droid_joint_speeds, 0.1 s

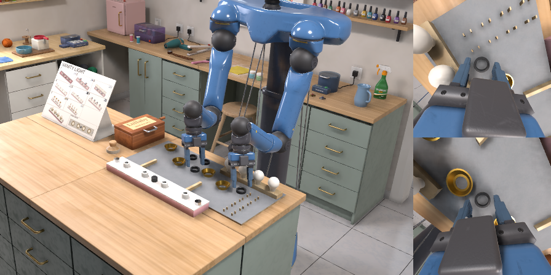R joints -25 22 102 9 -111 -31, 520 20 44, 12 21 -97, 86 -50 0, 52. L joints -2 12 114 -17 -113 45, 518 262 43, 21 27 -94, 79 -62 0, 52. Torso joints 658. Base. Camera 1858 1199 999, -69 -58 -43, -66 75 4

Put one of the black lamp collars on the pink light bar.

[0.00, -0.07, -0.09, -0.01, 0.16, -0.03, 0.45, 0.00, 0.00, 0.00, 0.00, 0.00, 0.00, 0.45, 0.001, 0.000, 0.000, 0.00]
